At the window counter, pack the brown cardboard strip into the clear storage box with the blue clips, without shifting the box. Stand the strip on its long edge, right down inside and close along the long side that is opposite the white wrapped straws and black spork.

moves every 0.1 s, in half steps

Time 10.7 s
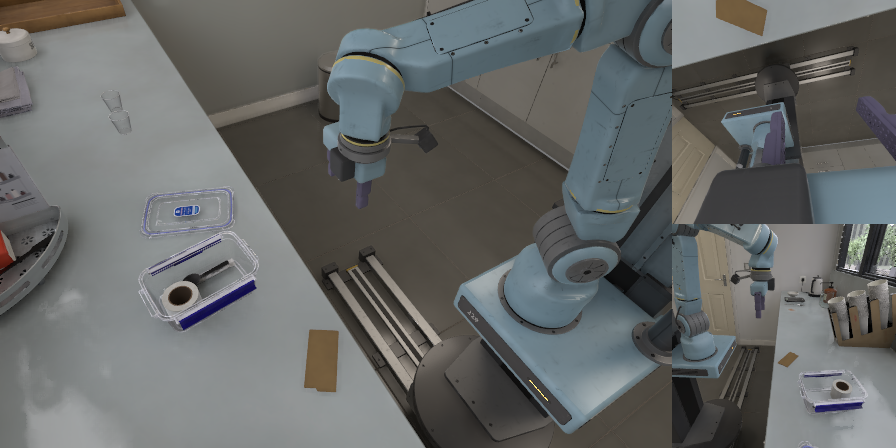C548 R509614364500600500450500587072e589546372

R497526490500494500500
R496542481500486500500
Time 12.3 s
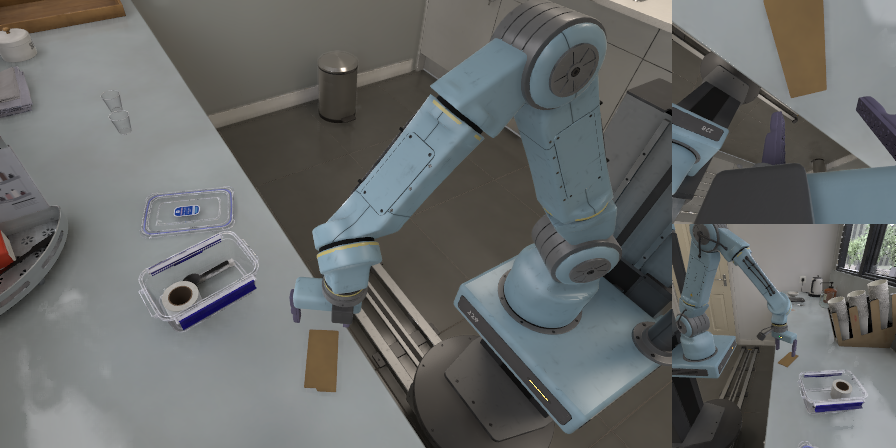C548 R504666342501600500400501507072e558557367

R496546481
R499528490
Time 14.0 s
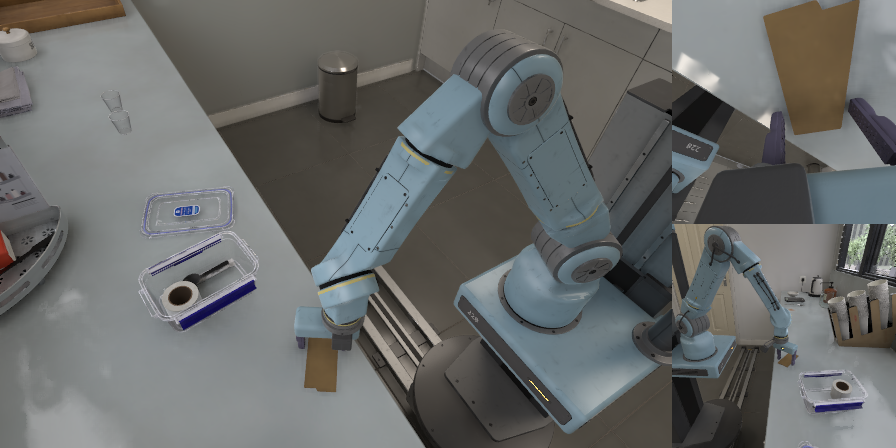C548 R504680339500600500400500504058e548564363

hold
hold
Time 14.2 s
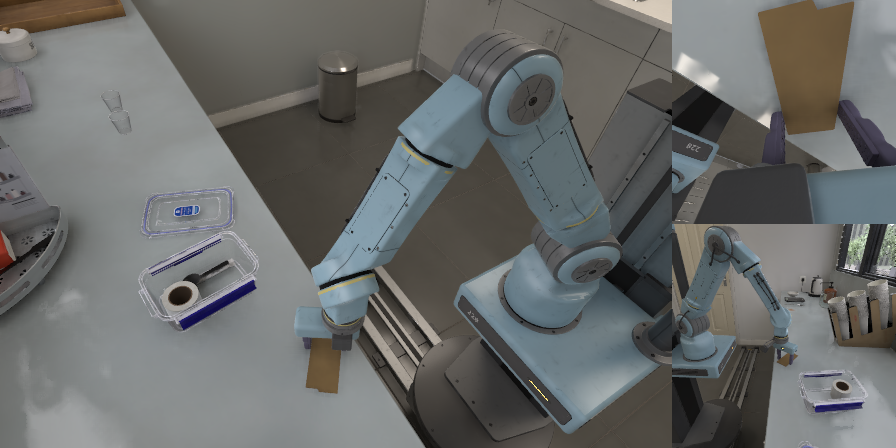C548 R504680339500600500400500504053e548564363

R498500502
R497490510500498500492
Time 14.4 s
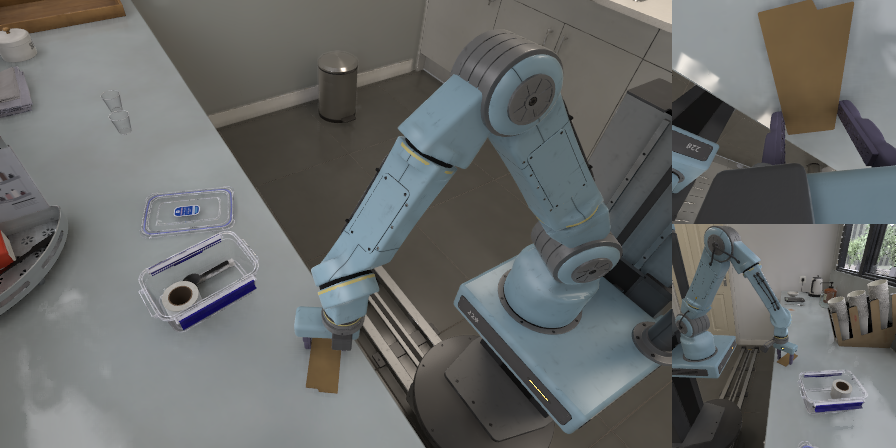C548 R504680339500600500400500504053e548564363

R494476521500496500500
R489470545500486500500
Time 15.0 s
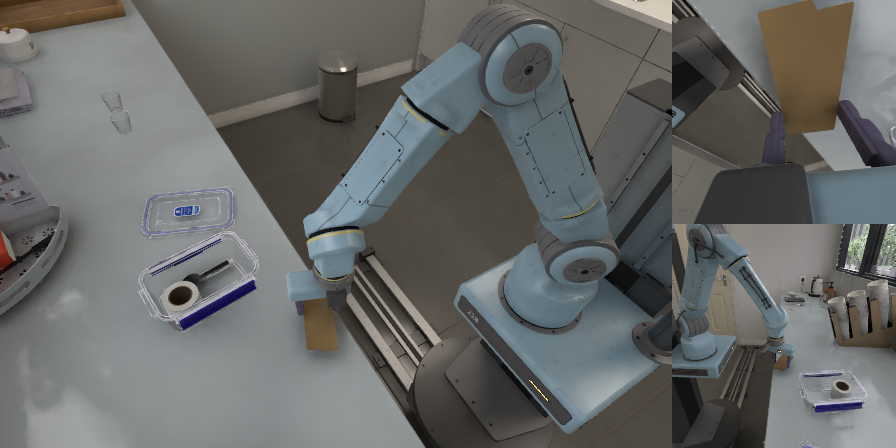C548 R499673358500600500402500480053e551561377

R477502588500464500500
R478508584500464500500
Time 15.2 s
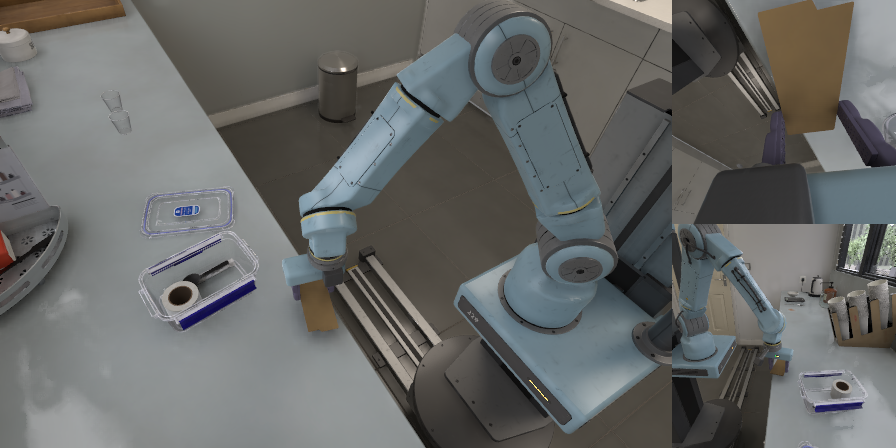C548 R496673367500600500406500467053e550562383

R480514578500468500500
R483520567500478500500
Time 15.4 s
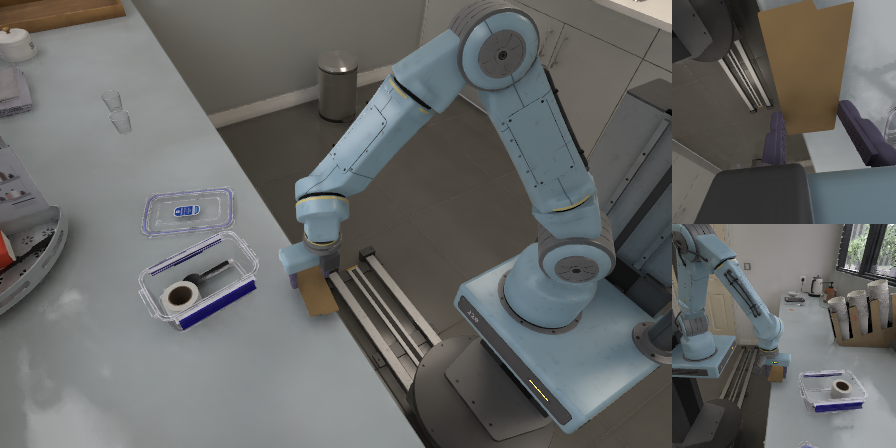C548 R494674376500600500410500456053e549564389

R487524551500486500500
R491524533
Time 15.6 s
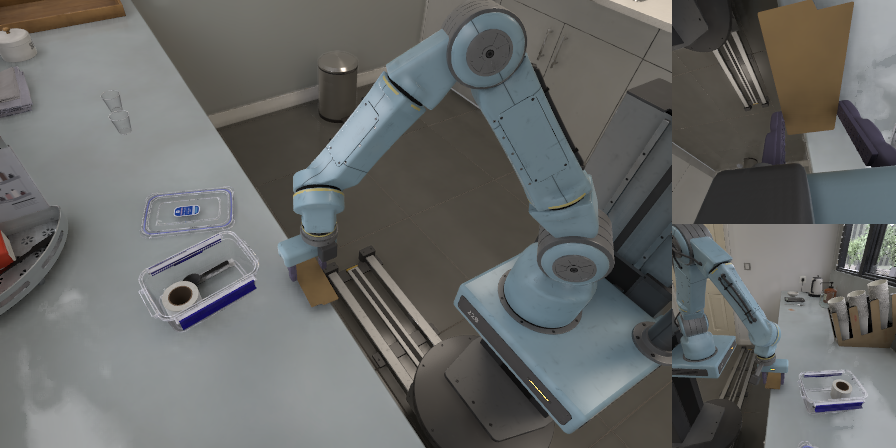C548 R493677382500600500413500451053e547566393

R494520518
R497512508
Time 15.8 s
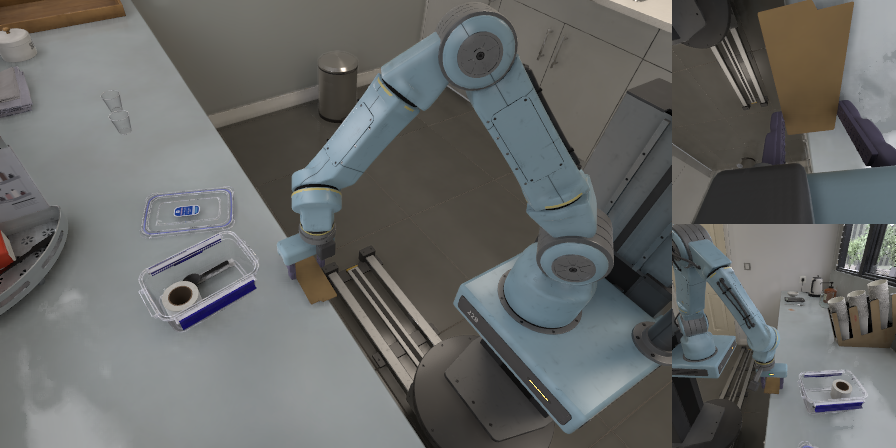C548 R492679384500600500413500450053e546567394

R500504502
hold
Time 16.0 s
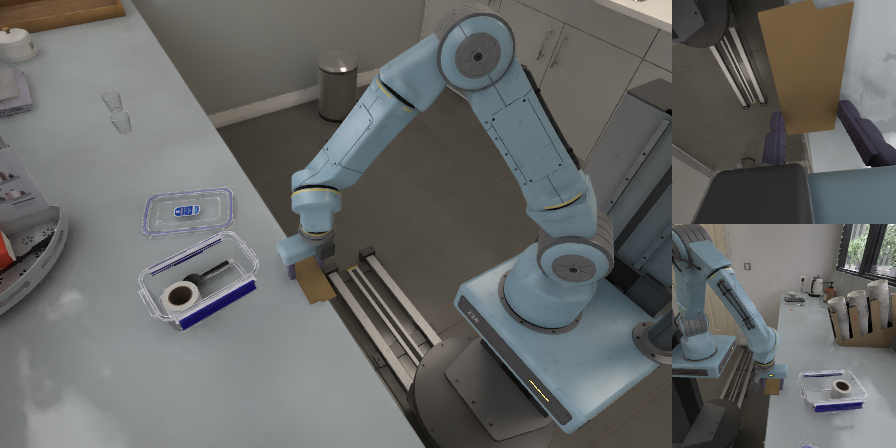C548 R492680384500600500413500450053e546567394

hold
R500500500502498500510
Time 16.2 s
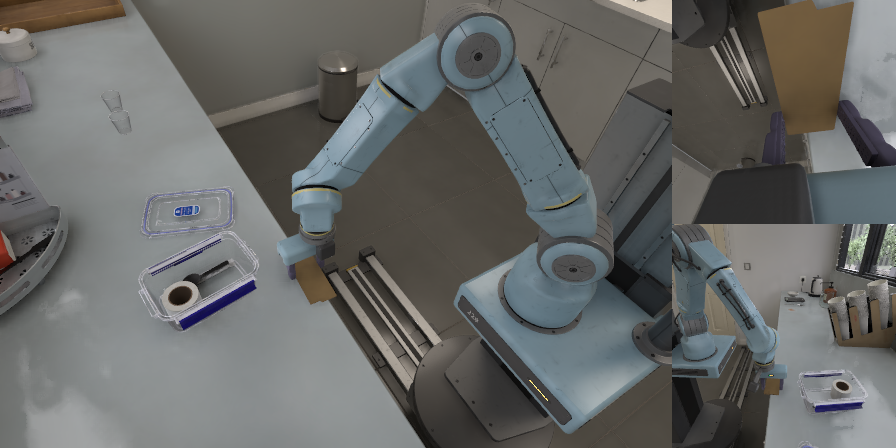C548 R492680384500600500413500450053e546567394

hold
R500500500500500500500
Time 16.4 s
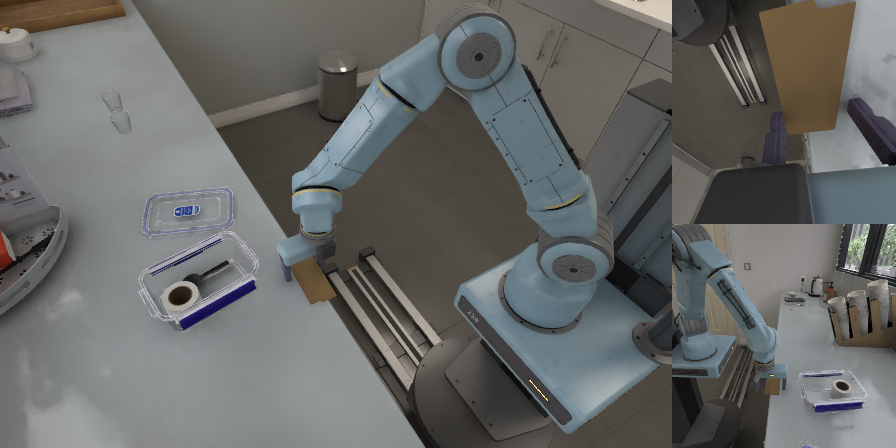C548 R492680384500600500414500449063e546567394

hold
R502500500498500504500
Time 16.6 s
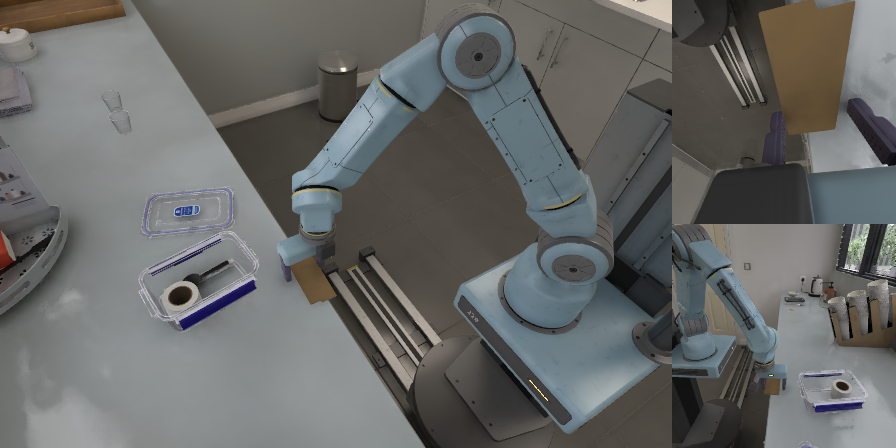C548 R492680384500600500414500450063e546567394

R504500502495500510500
R506500505490500519500
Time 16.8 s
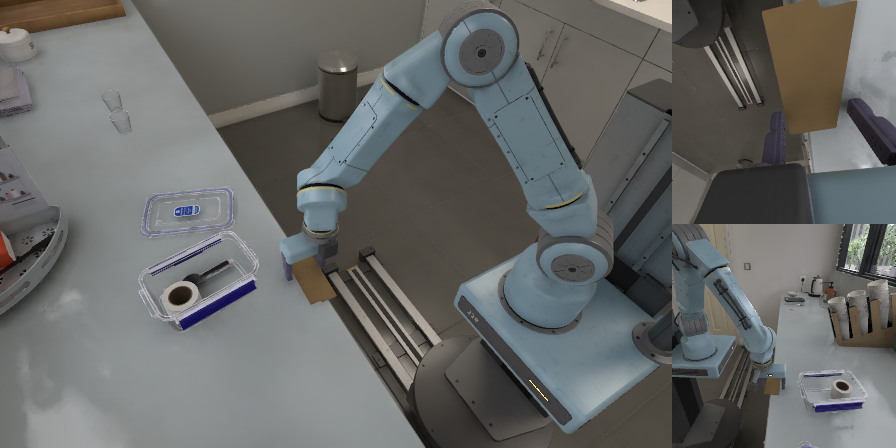C548 R492680385495600497414494450063e547566395

R504502502485500527500
R502502502481500532500
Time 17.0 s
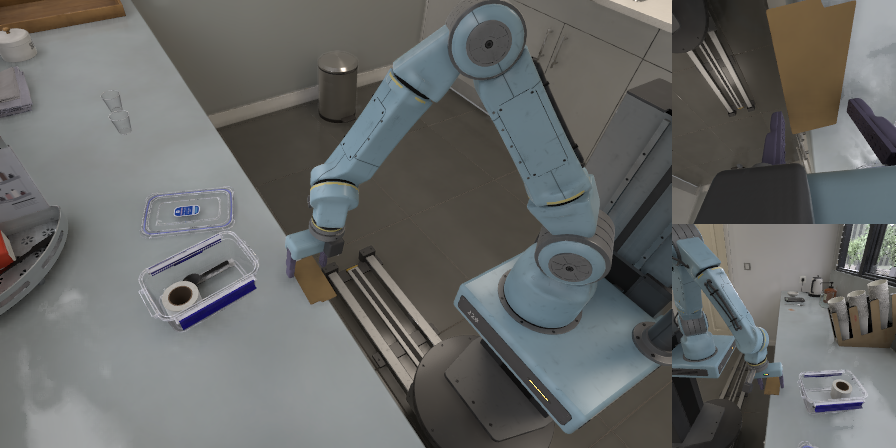C548 R493680385484598491415482450063e550565398

R500502500481500534500
R500504502481502534500
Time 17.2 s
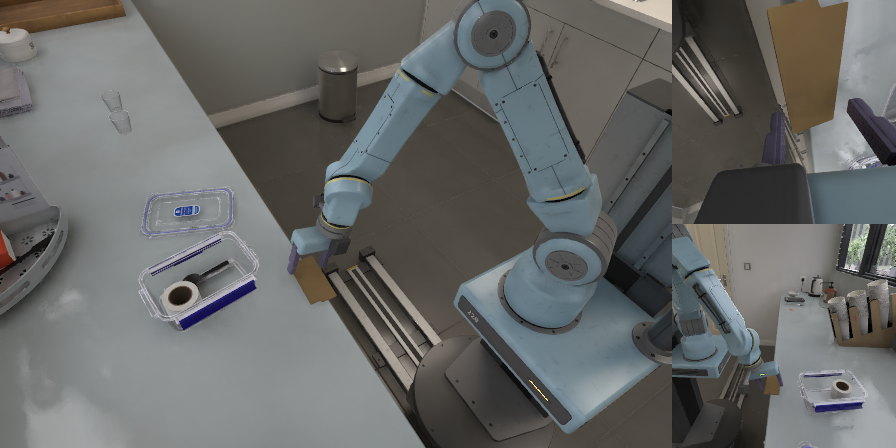C548 R493680385471594484418467453063e553565404

R498506502481502532500
R498506504481500532500
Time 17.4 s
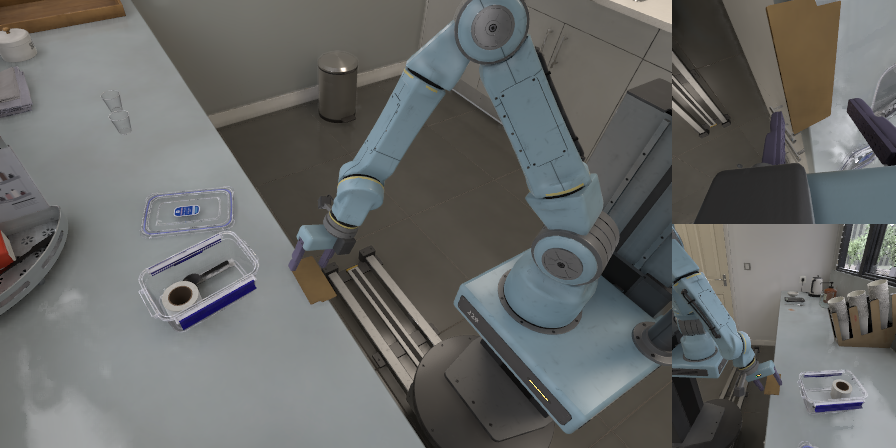C548 R492681385460589477423454456063e555566410

R498506504483500532500
R497504506483500532500
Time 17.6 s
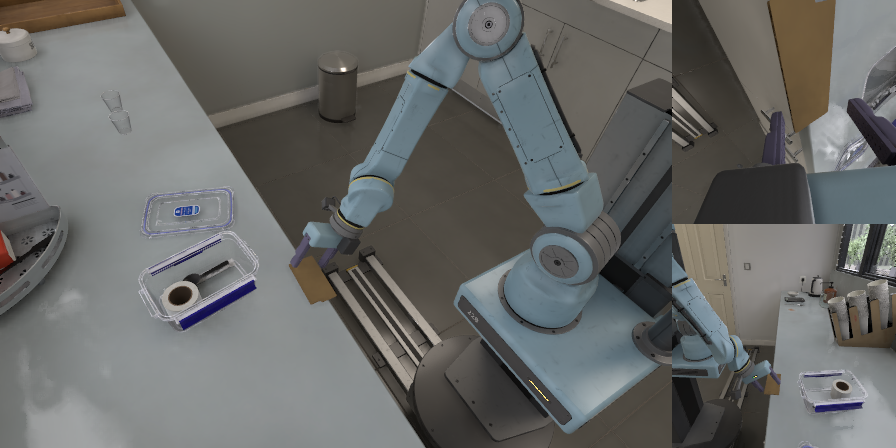C548 R492681386449582472429442459063e557569418

R498502504481500534500
R497500506481500534500
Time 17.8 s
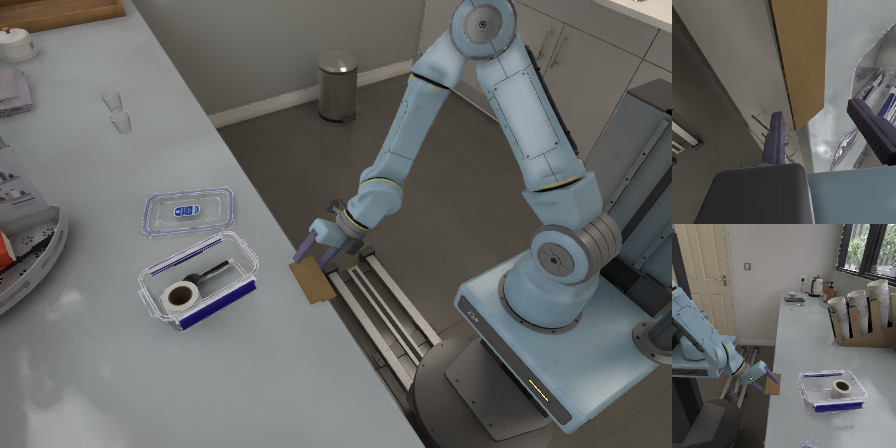C548 R492681386439572466437431464063e559573426

R497500506481500534500
R496502504481500532500
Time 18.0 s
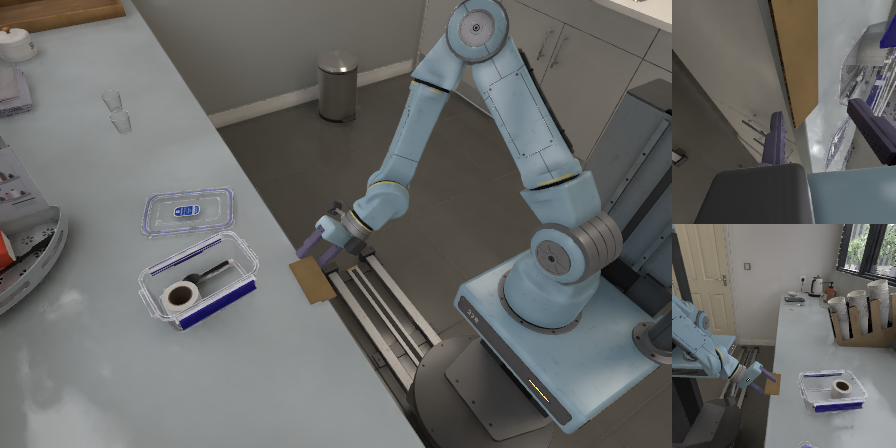C548 R492681387431561461447421470063e560579434

R494500503481500532500
R490500501481500534500
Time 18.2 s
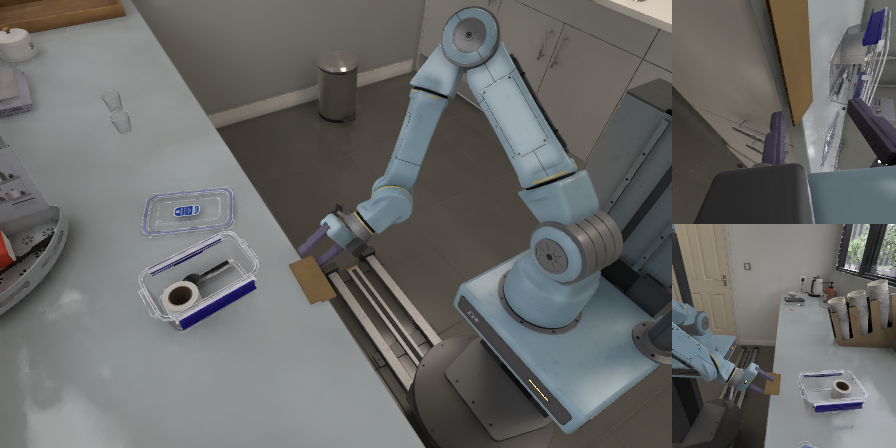C548 R491681387424549458457413476063e561587442

R488500499481500534500e507592571
R486502497483500532500e506598565
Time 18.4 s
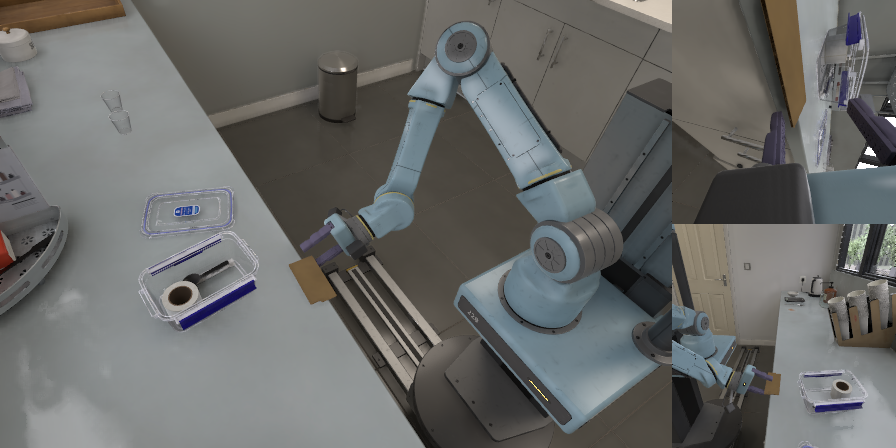C548 R490681387419536455469407482063e562596450

R486502497483500532500
R486502495481500534500
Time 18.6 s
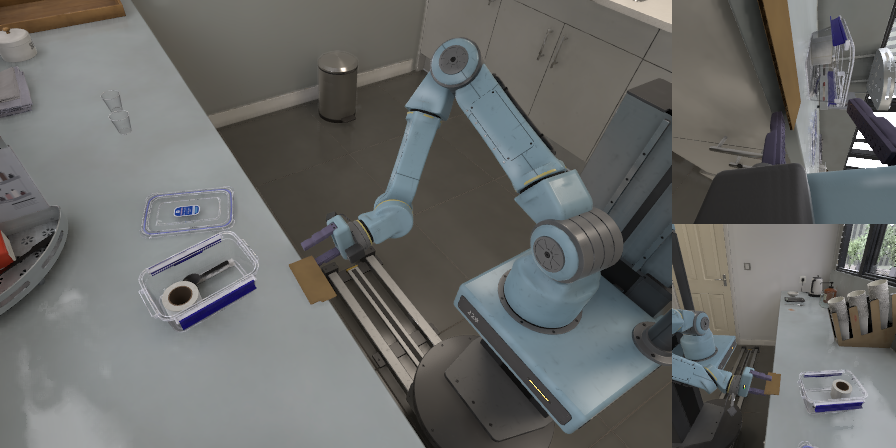C548 R488681387415523453480403489063e563607456

R488500495481500534500
R490496495483500528500
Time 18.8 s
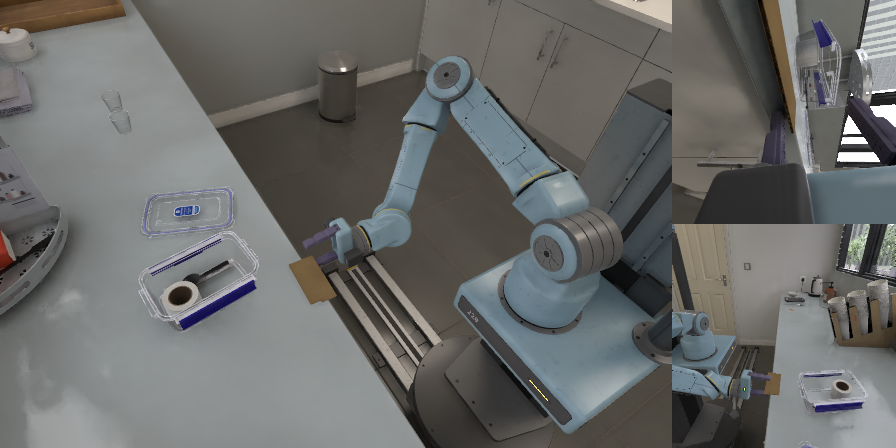C548 R487681386413508452493400496063e563619461

R494490497488500519500
R498490498493500511500
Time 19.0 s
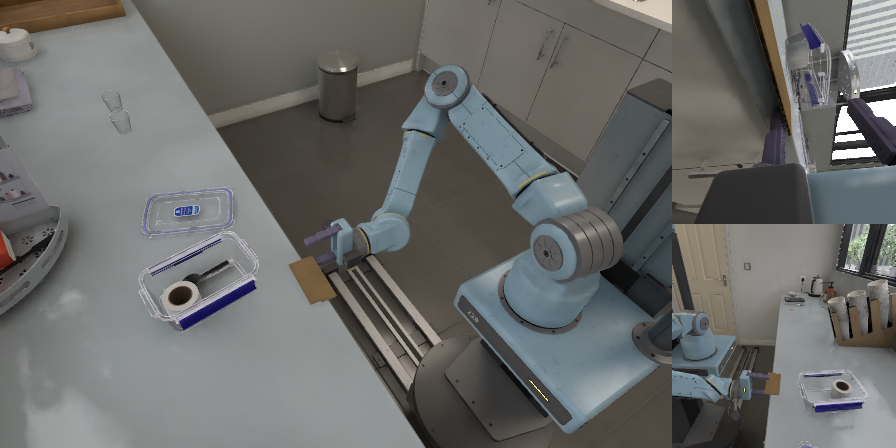C548 R486680386413501452499400500063e564625463

R500494500
hold
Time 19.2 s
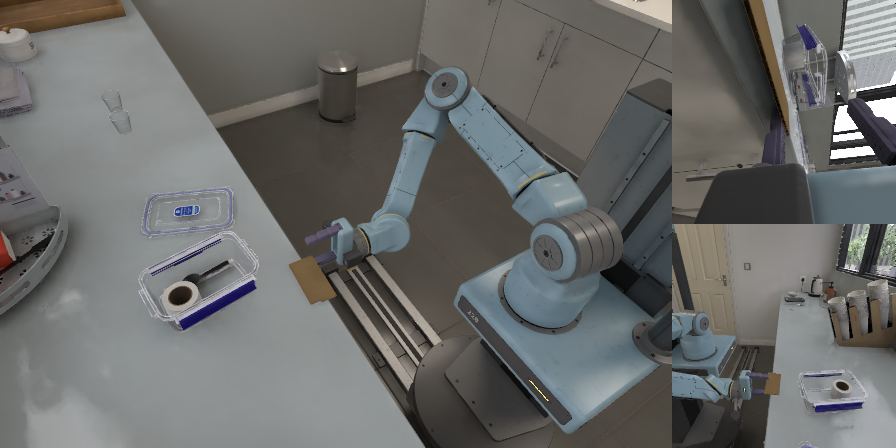C548 R486679386413500452500400500063e564626464

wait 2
R500502500500500500460
R500500500500500500460
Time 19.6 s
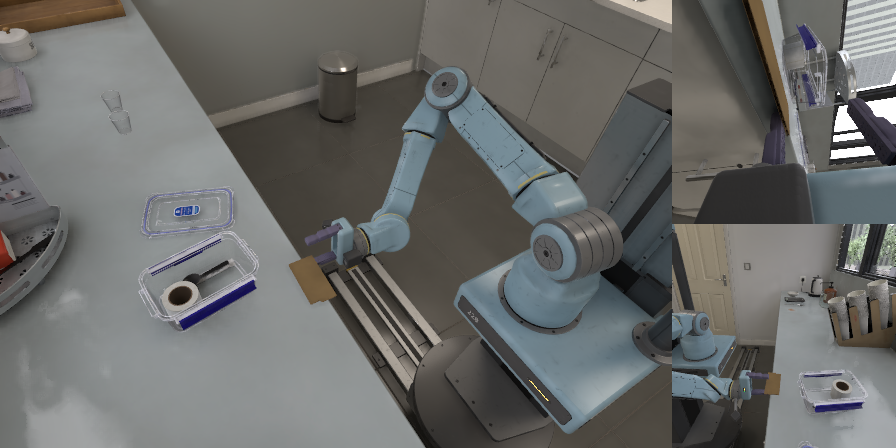C548 R486679386413500452500400500063e564626464

R500500500500500500460
R500500500500500500460
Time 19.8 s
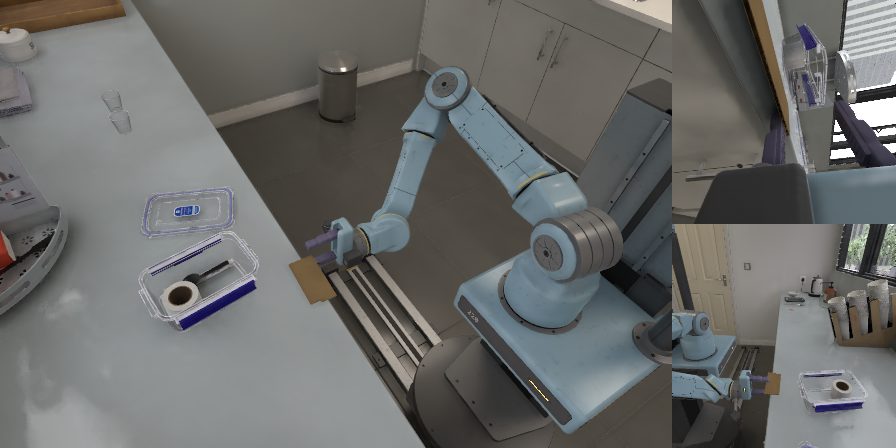C548 R486679386413500452500400500043e564626464

R500500500500500500460
R500500500500500500471
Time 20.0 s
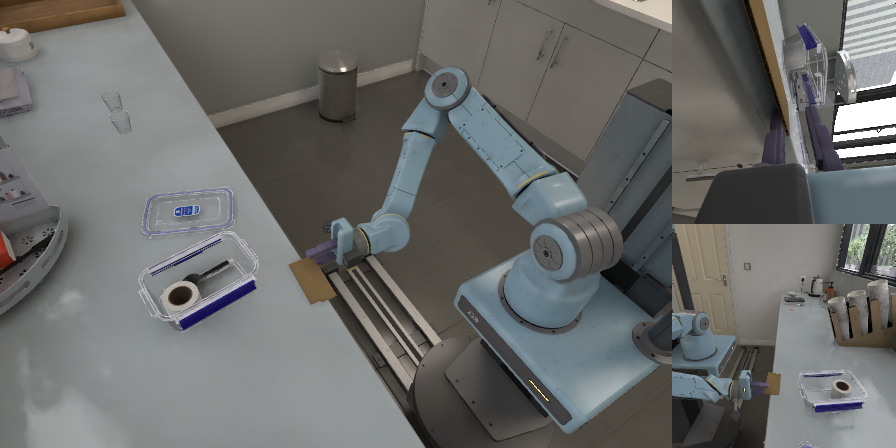C548 R486679386413500452500400500015e564626464

hold
hold
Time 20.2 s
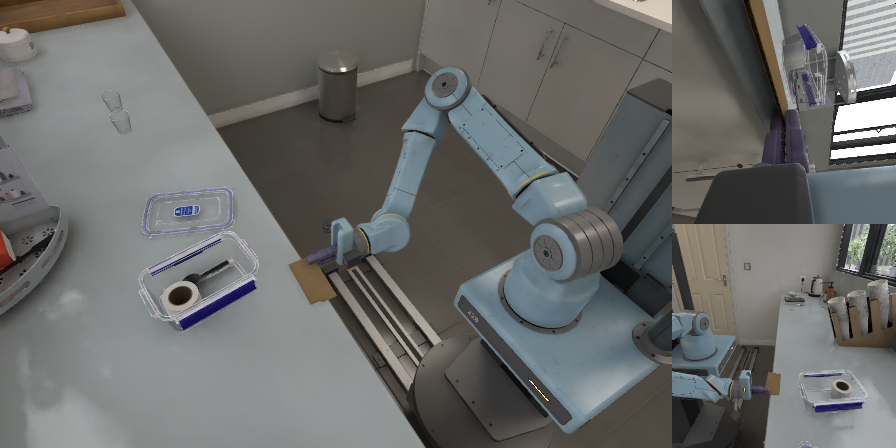C548 R486679386413500452500400500002e564626464

hold
hold
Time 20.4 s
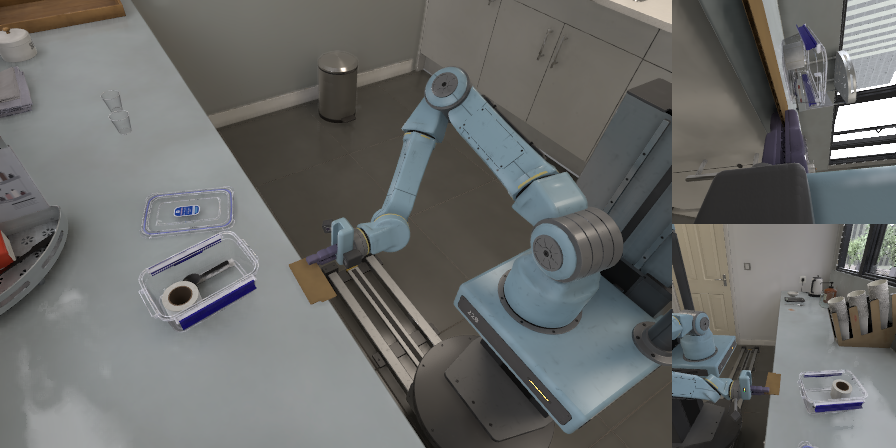C548 R486679386413500452500400500001e564626464

R500494500502500498500
R498480500505500494500
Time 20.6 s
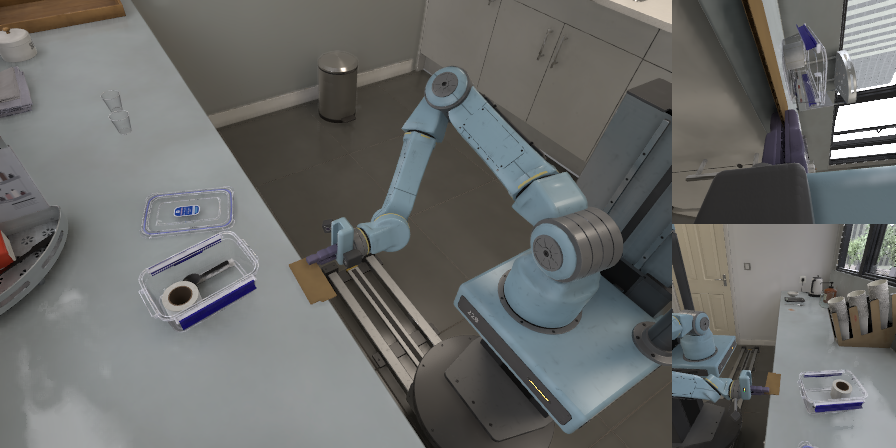C548 R486679386412501452499400500001e564625463

R498470498507500489500
R498472498512500477500
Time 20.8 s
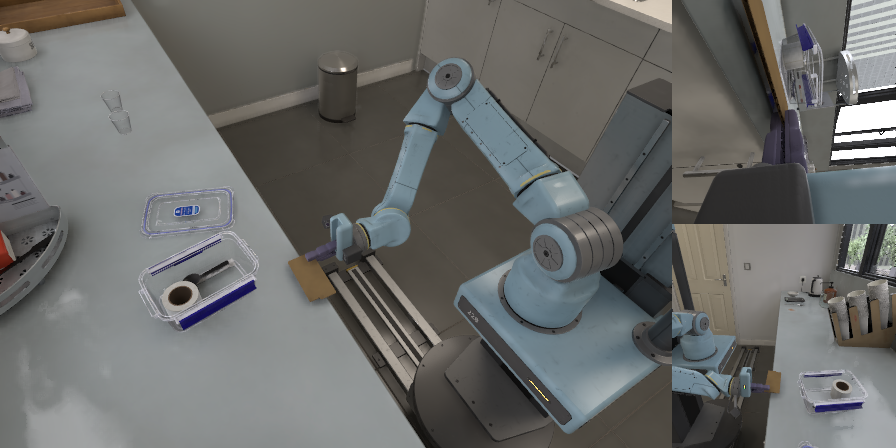C548 R486676386413505452495400497001e564618461

R498474498517500470500e501384452
R498476498517500468500
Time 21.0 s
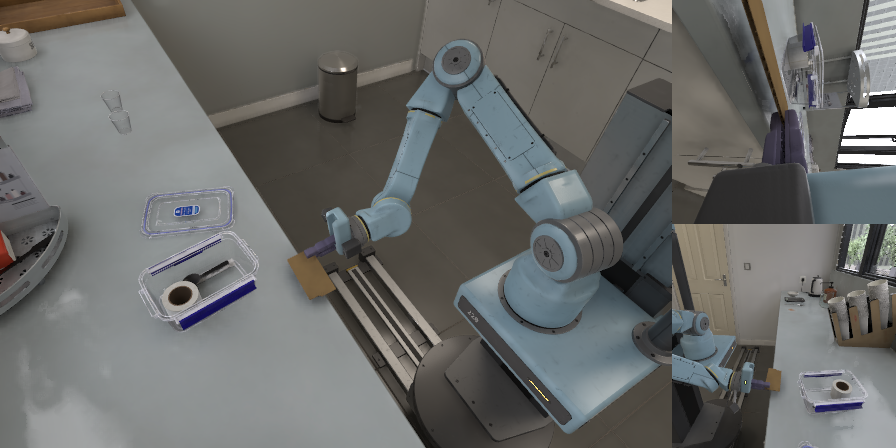C548 R486673385414518452484402491001e564606457

R498478498517500466500
R498478498519500466500
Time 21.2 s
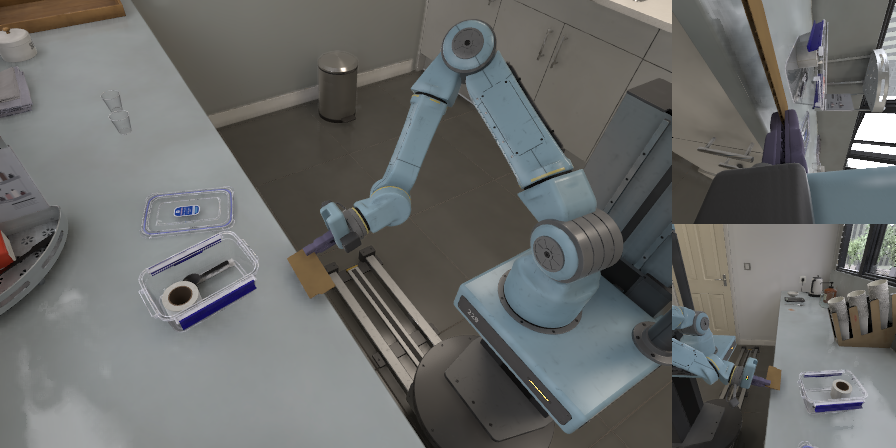C548 R486671385417532454472405485001e565593449

R496478498519502466500
R496478498519502468500
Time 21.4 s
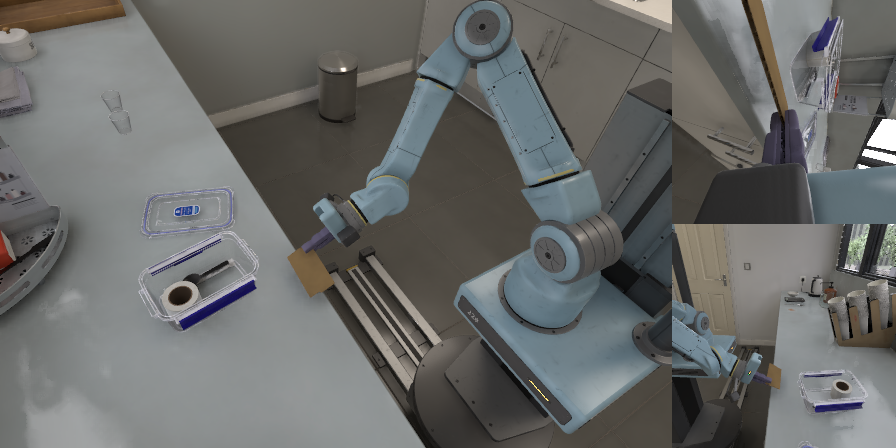C548 R485668385422546457460411478001e565581440

R496478496519500468500
R496478498517500466500
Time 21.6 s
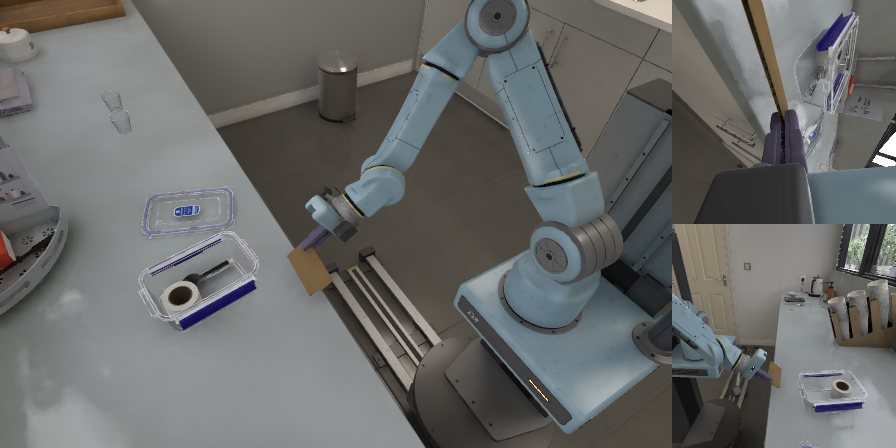C548 R485666385428558461450418472001e566573432

R494480497517502466500
R492480497517504466500
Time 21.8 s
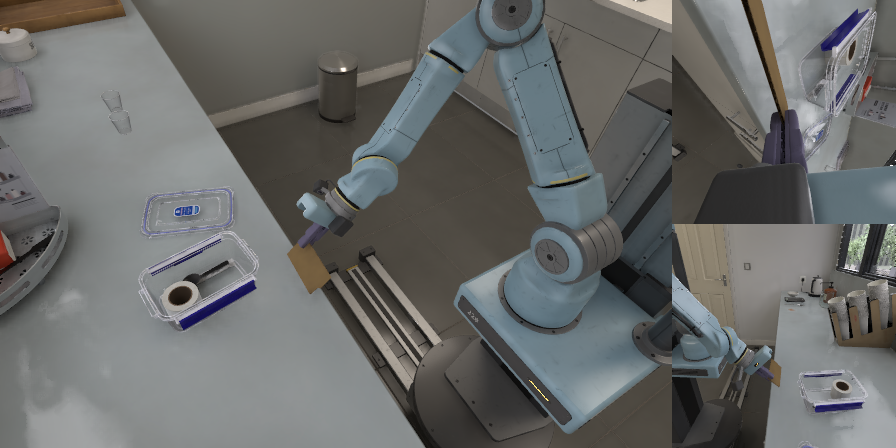C548 R484664384436569465439428467001e567568425

R492480497517508468500
R494482497515514469500
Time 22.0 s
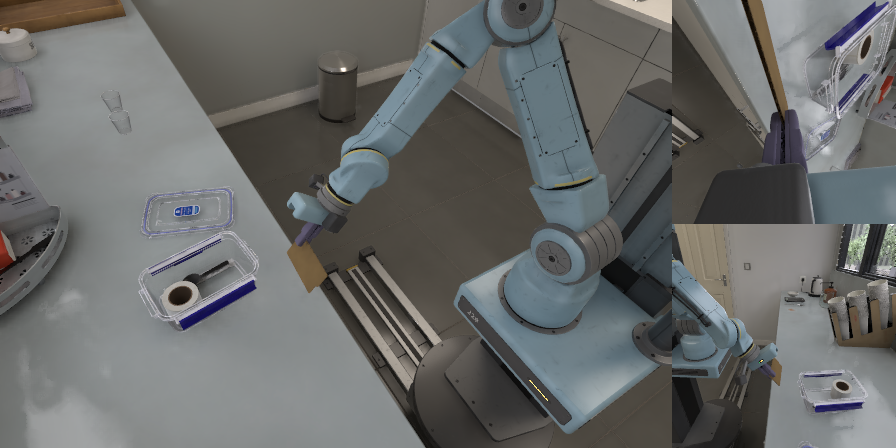C548 R483661384445578472430438464001e567564418

R494482495515518469500
R492482497513522469500
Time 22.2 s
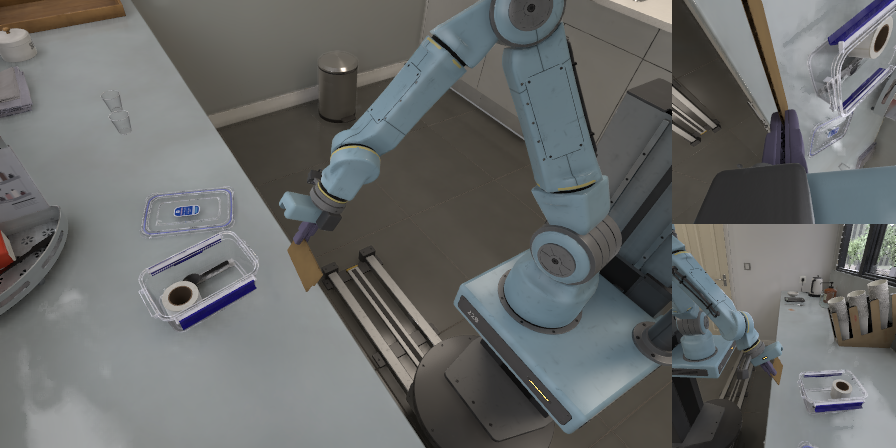C548 R483659384453586480421449466001e565560410

R492482497511522471500
R494482495509522471500
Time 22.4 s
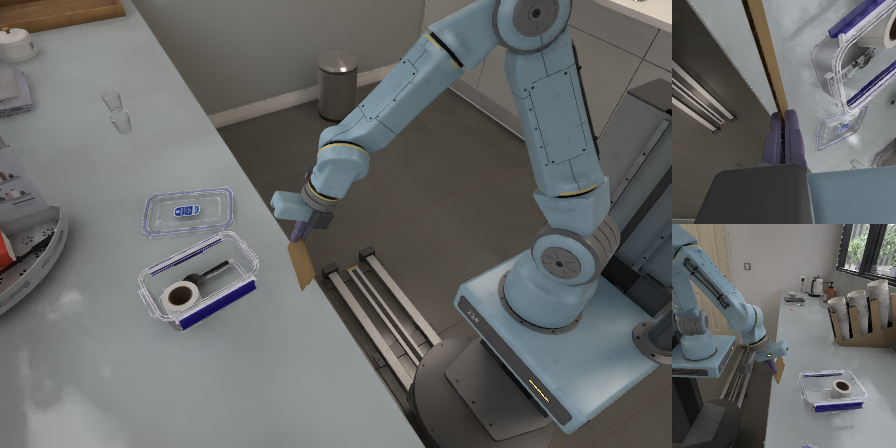C548 R482658383461591487413459471001e564559403

R492482495509522469500
R492484495507522469500
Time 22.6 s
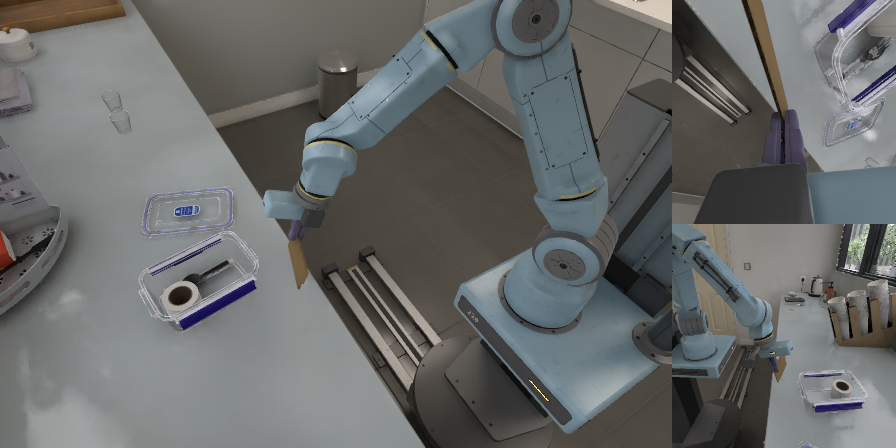C548 R481655383471596493407470478001e561558399

R493484493505522468500
R493484491505522468500
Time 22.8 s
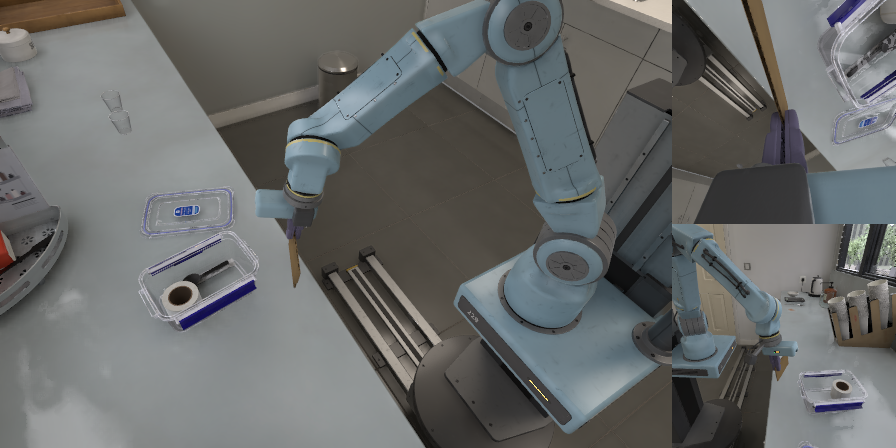C548 R480654382482598497403482485001e558560396

R489482491503526472500
R483482488502530478500
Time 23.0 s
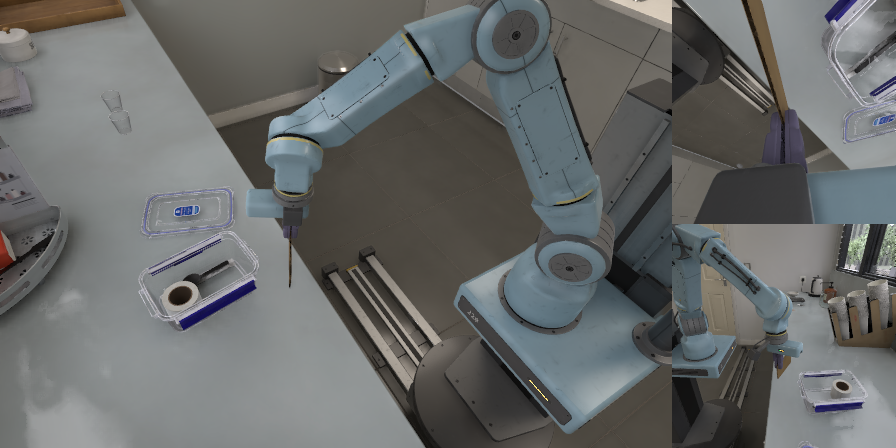C548 R479652381493600499400493495001e554562394

R479480486501532486500
R472480481499536494500
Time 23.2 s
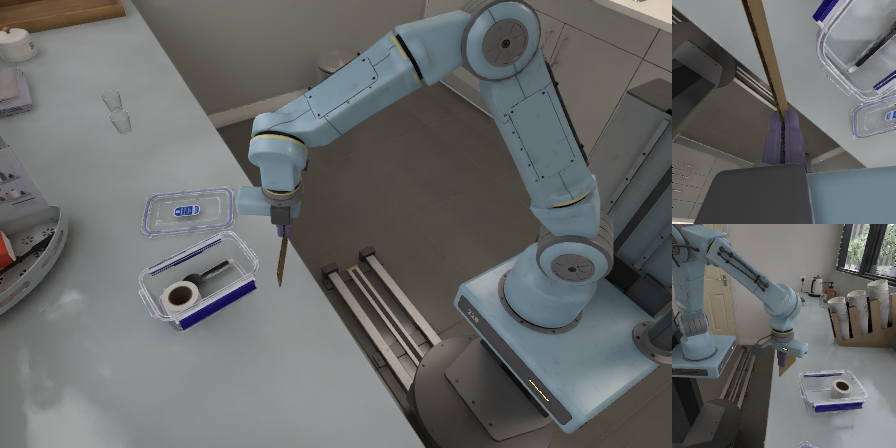C548 R477650379499600501400499507001e551563392

R470482481498538498500
R468486481500538500500
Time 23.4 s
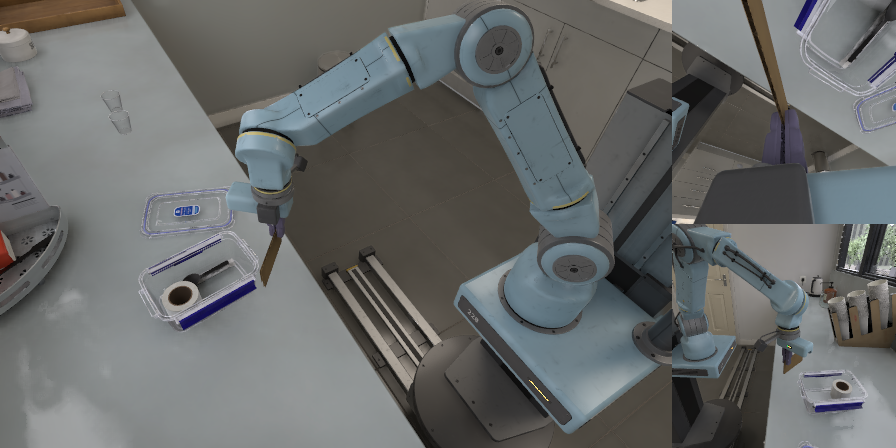C548 R474647378500600500402500521001e548564390

R466490479500538500500
R464494478500538502500
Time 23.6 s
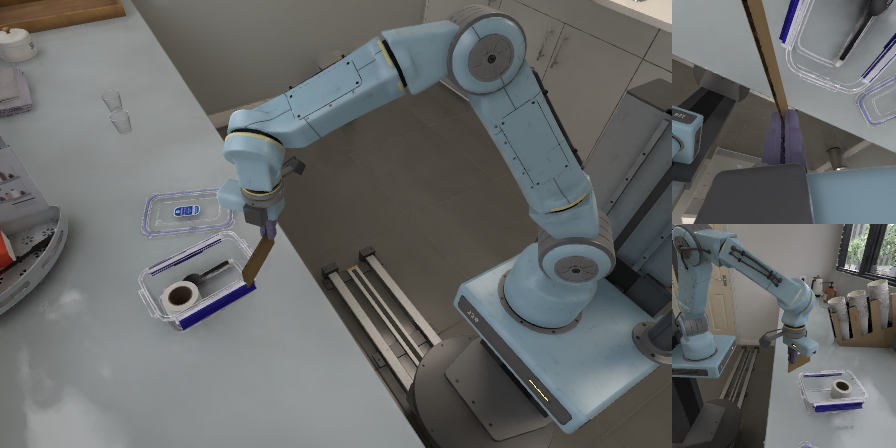C548 R470646375500600500406500535001e546566388

R464500478500538502500
R464504478500538500500
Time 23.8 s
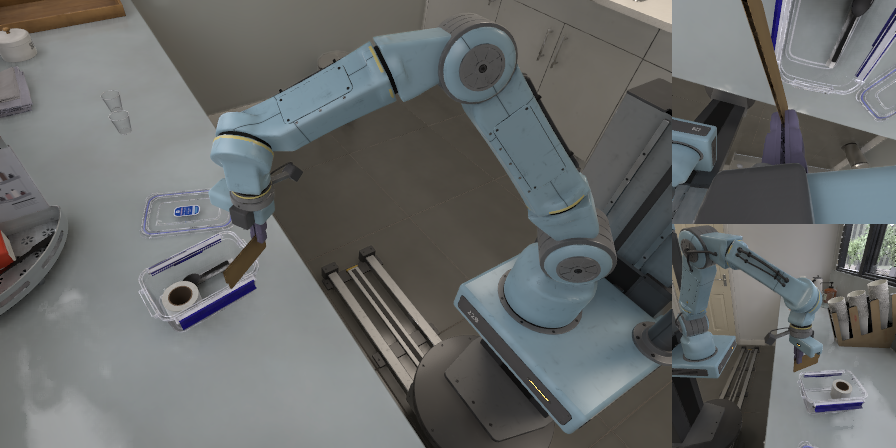C548 R466646373499600500413499549001e543568386

R466506479500536500500
R466510479500536500500
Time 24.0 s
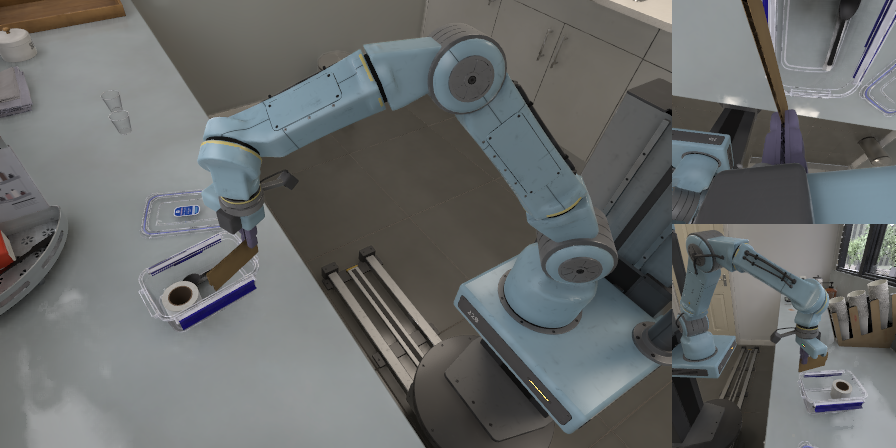C548 R462647370500600501420499560001e539570383

R468512481500530500500
R470514483500520502500
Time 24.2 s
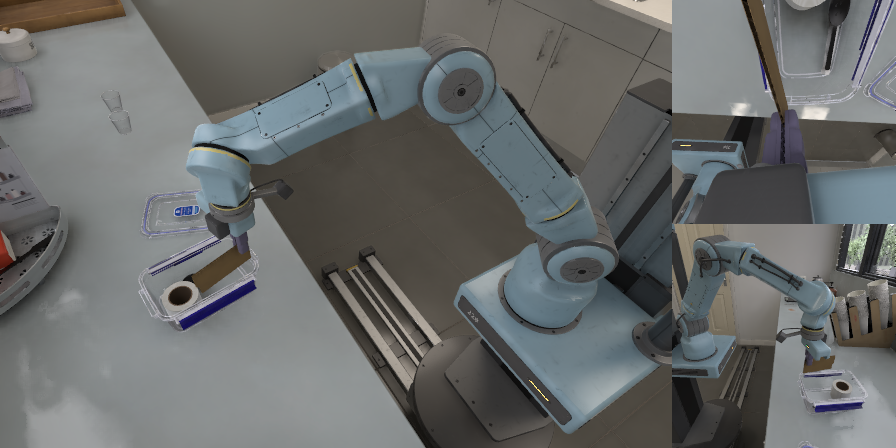C548 R459648368500600501428499570001e536573381

R477512486500512502500
hold
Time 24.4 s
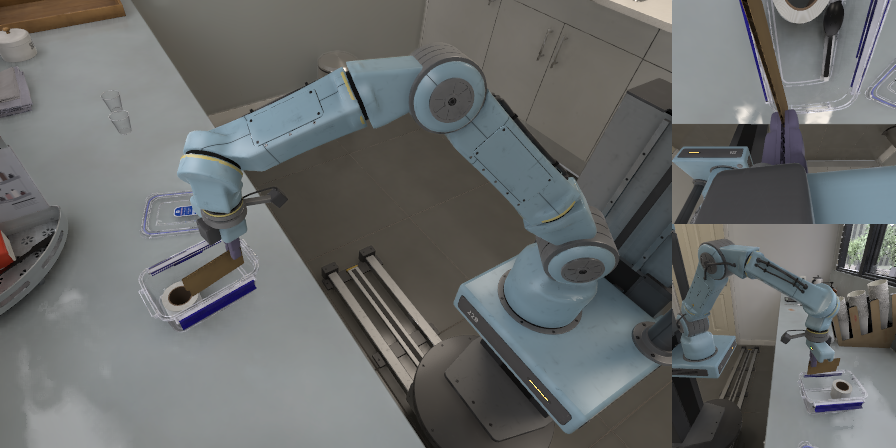C548 R456649366499600501432499573001e534575380

R498502500
hold
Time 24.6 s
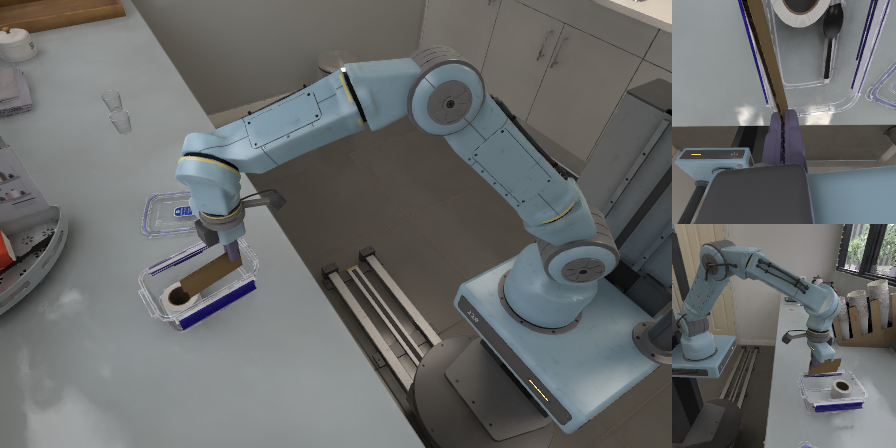C548 R456650366499600501432499573001e534575380

hold
R498508498
